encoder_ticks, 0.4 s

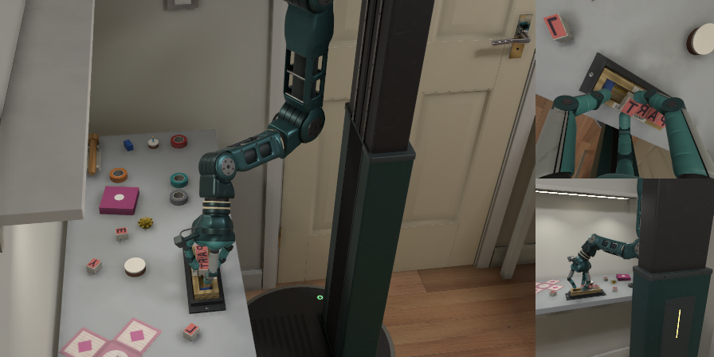R joints -36 -8 105 29 -68 118, 323 220 60, 16 0 -99, 1 -100 0, 36, tips 0 -32 153, 21 12 153, -20 12 152. Torso joints 796. Base. Camera 422 1397 1258, -15 -77 -62, -99 17 3
1641,1963,3243,2381,1272,3389,36,0,-32,153,21,12,153,-20,12,152,796,0,0,2048

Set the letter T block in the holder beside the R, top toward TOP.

1682,2010,3193,2427,1201,3398,22,0,-33,153,15,9,151,-15,9,150,796,0,0,2048
